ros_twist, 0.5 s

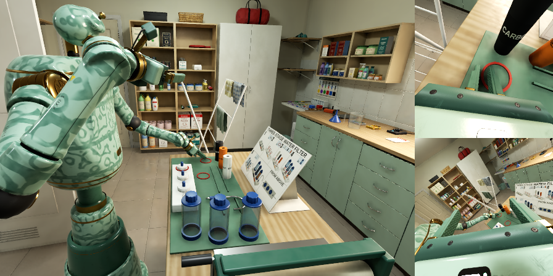R 358 -247 588, 45 89 -7, 82 -44 -36, 110. L 555 401 26, 74 16 -65, 19 -98 -3, 18. Base. Camera 397 -893 608, 13 94 -33, 99 -13 2

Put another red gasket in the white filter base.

right_twist: {linear: {x: 0.000, y: 0.000, z: 0.000}, angular: {x: 0.00, y: 0.00, z: 0.00}}
right_gripper: {position: 0.110}
left_twist: {linear: {x: 0.000, y: 0.001, z: 0.001}, angular: {x: 0.00, y: 0.00, z: 0.00}}
left_gripper: {position: 0.012}
cmd_vel: {linear: {x: 0.000, y: 0.000}, angular: {z: 0.000}}
